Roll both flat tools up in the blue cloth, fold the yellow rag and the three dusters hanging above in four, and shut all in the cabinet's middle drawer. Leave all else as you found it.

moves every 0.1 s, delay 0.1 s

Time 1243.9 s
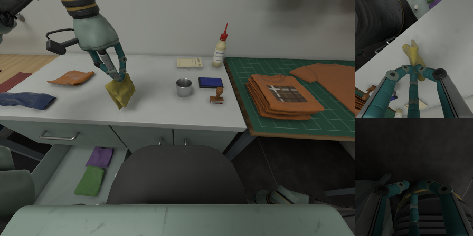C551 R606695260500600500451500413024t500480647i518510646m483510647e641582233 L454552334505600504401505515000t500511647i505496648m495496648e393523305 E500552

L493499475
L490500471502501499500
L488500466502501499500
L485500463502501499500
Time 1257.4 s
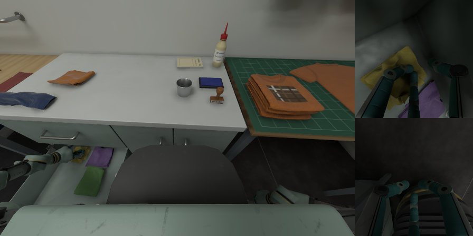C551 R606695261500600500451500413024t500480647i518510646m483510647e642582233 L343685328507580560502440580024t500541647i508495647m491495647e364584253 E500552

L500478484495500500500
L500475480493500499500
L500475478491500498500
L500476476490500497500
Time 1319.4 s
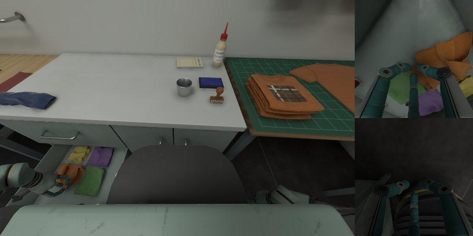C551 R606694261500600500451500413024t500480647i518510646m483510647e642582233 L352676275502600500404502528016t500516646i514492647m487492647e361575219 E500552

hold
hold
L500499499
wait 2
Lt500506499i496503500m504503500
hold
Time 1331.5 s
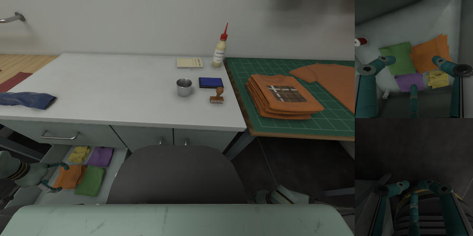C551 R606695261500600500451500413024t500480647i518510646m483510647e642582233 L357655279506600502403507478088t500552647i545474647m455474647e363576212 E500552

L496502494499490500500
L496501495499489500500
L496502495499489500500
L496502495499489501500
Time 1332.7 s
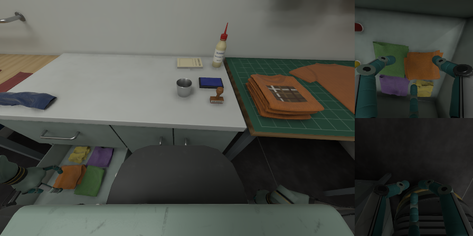C551 R606695261500600500451500413024t500480647i518510646m483510647e642582233 L353659275504600500417503444088t500552647i545474647m455474647e365580210 E500552

L497503496499489500500
L497503496498489501500
L497503496498489501500
L497503497498489501500
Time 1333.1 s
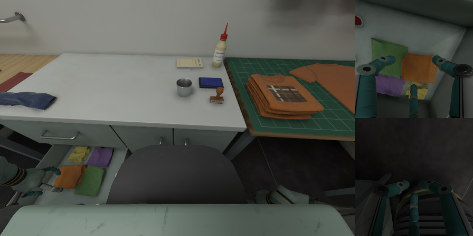C551 R606695261500600500451500413024t500480647i518510646m483510647e642582233 L352660274504600498425502434088t500552647i545474647m455474647e366582210 E500552

L497504497499489501500
L497504497499489501500
L497504497499489501500
L497503497499489501500
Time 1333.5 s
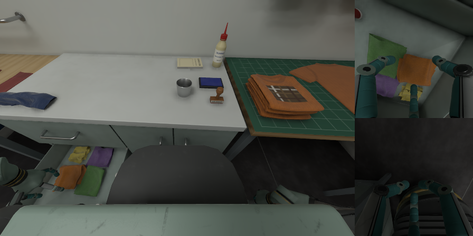C551 R606695261500600500451500413024t500480647i518510646m483510647e642582233 L351662273503600497433500425088t500552647i545474647m455474647e367584210 E500552

L497503497499489501500
L498504497499489501500
L498504497499489501500
L498505497499489501500
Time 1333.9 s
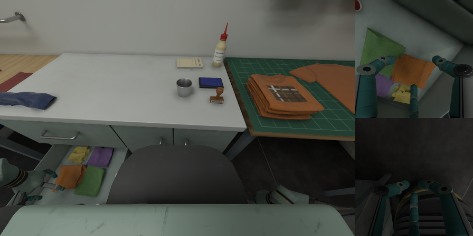C551 R606695261500600500451500413024t500480647i518510646m483510647e642582233 L350663272503600497442499419088t500552647i545474647m455474647e367585210 E500552

L497505498499489501500
L497505498499489501500
L497505498499490501500
L498505498499490502500
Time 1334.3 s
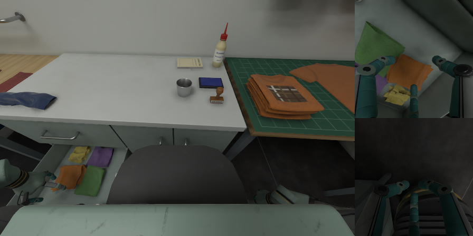C551 R606695261500600500451500413024t500480647i518510646m483510647e641582233 L349665272502600496452497412088t500552647i545474647m455474647e368587210 E500552

L498505498499489502500
L498506498499489502500
L498506497499489501500
L498506497499489501500e500502503
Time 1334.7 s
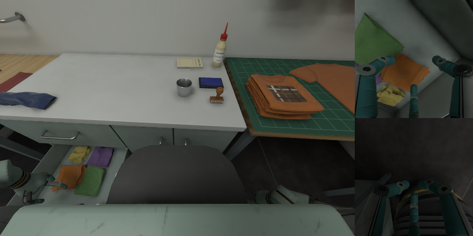C551 R606695261500600500451500413024t500480647i518510646m483510647e641582233 L348667271501600494465495407088t500552647i545474647m455474647e369590211 E500552

L498506498499489501500e499500504
L498506499499489501500e498499504
L498507499499490501500
L498507498499490502500
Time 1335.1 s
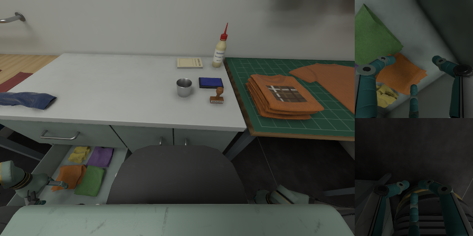C551 R606695261500600500451500413024t500480647i518510646m483510647e641582233 L348670271501600493477493403088t500552647i545474647m455474647e369590212 E500552

L499507498499490502500
L499507498499489501500e500502504
L499507499499490501500e498499505
L498506499499491501500e497498505
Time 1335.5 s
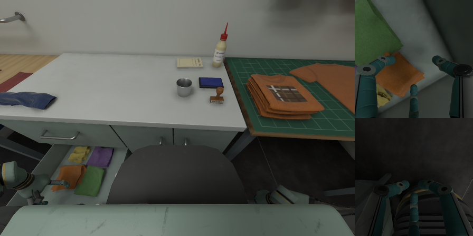C551 R606694261500600500451500413024t500480647i518510646m483510647e642582233 L347672270500600492488492401088t500552647i545474647m455474647e369591213 E500552

L499506499499492501500
L499505499499492501500
L499505499499492501500
L499504499499493501500
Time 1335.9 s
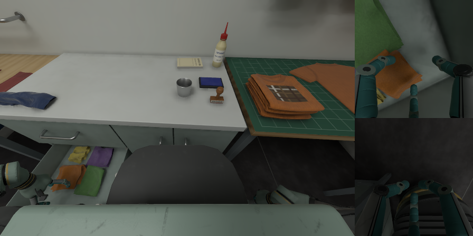C551 R606694261500600500451500413024t500480647i518510646m483510647e642582233 L347674270500600490498490400088t500552647i545474647m455474647e369591214 E500552

L499503499500495501500
L499502499500496501500
L500502499500497501500
hold
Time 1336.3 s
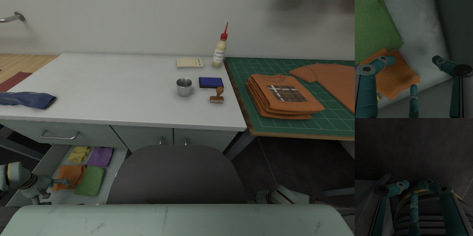C551 R606694261500600500451500413024t500480647i518510646m483510647e642582233 L346676270499599490504490401088t500552647i545474647m455474647e370593214 E500552

hold
L500499499500499500500
hold
hold
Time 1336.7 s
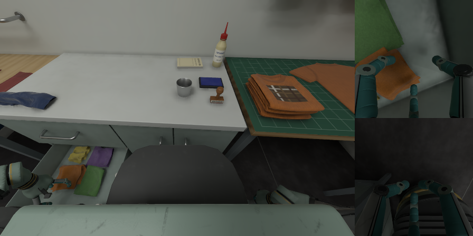C551 R606694261500600500451500413024t500480647i518510646m483510647e642582233 L346676270499599490505490401088t500552647i545474647m455474647e370593214 E500552

L500499500
hold
L500500500
L500503500
L500506499
L500509499
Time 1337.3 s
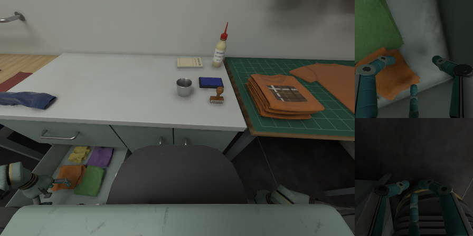C551 R606694261500600500451500413024t500480647i518510646m483510647e642582233 L346677270499599490506490401088t500552647i545474647m455474647e370593215 E500552

L500510499
L500511500
L500512500
L500512500
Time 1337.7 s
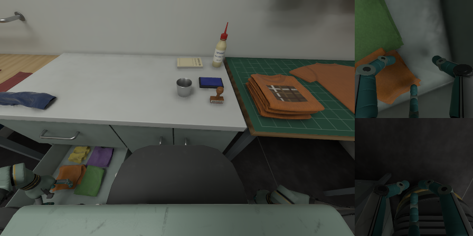C551 R606694261500600500451500413024t500480647i518510646m483510647e642582233 L346681270499599490506490401088t500552647i545474647m455474647e371596216 E500552

L500510499
L500508499
L500506499
hold
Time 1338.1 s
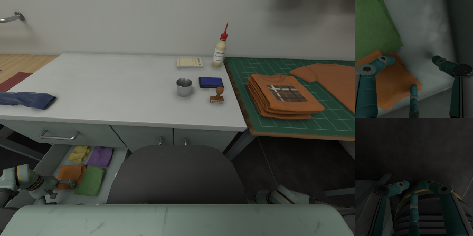C551 R606694261500600500451500413024t500480647i518510646m483510647e642582233 L346684270499599490506490401088t500552647i545474647m455474647e372598217 E500552

hold
hold
hold
L500500501500501500500
L500500503500503499500
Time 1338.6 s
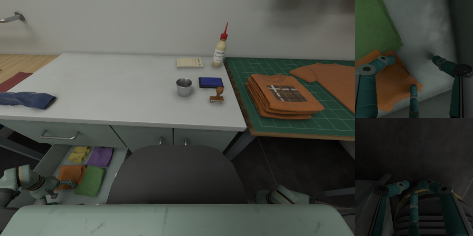C551 R606694261500600500451500413024t500480647i518510646m483510647e641582233 L346685270499599490506490401088t500552647i545474647m455474647e372598217 E500552

L500500505500504499500
L500500507500505499500
L500500507500505499500
L500500508500506499500
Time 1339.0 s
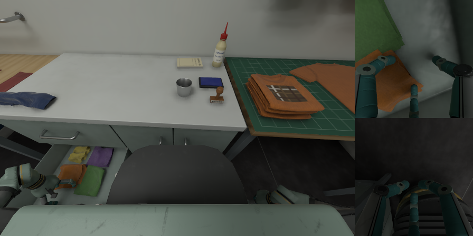C551 R606694261500600500451500413024t500480647i518510646m483510647e641582233 L346685272499600490501490400088t500552647i545474647m455475647e372598219 E500552

L500500508500506499500m500499500
L500500508500506499500e496495510
L500500506499505499500i500499500e495493509
L500499505499504499500m500498500e494492509
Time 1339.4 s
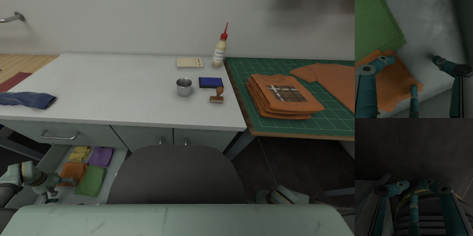C551 R606694261500600500451500413024t500480647i518510646m483510647e641582233 L346685274499600490494490401088t500552647i545474647m455475646e371597221 E500552

Le496495506
L501500501
L501500500500501500500m500498500
hold
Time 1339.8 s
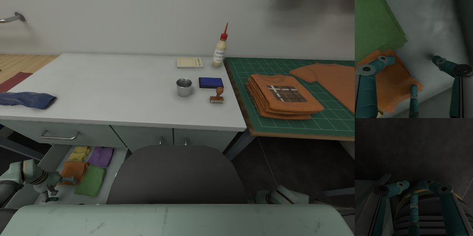C551 R606695261500600500451500413024t500480647i518510646m483510647e641582233 L346685275499599490492490401088t500552647i545474647m455474646e370596223 E500552

hold
hold
L500500498
L500500495500499499500m500499501
L500500493i500501500
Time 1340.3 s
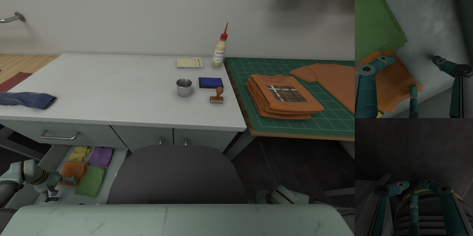C551 R606695261500600500451500413024t500480647i518510646m483510647e641582233 L346685275499599490492490401088t500552647i545474647m455473646e370596222 E500552

L500500492500498500500
L500500492500498500500
L500500492
L500500492m500501500
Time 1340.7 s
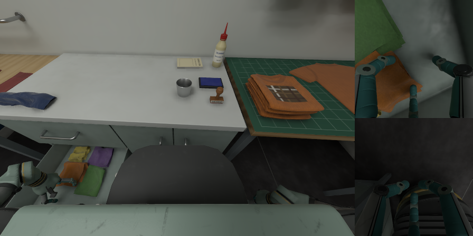C551 R606695261500600500451500413024t500480647i518510646m483510647e641582233 L346685273499600490494490401089t500552647i545474647m455472647e370596221 E500552

L500500493500498500500
Lm500502500
L500500496
hold
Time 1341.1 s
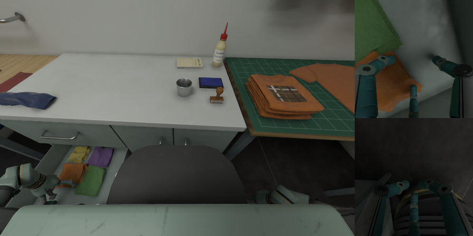C551 R606695261500600500451500413024t500480647i518510646m483510647e641582233 L346685271499600490495490401088t500552647i545474647m455473647e370596219 E500552

L501500498499500499500m500502500
hold
Li500499500
hold
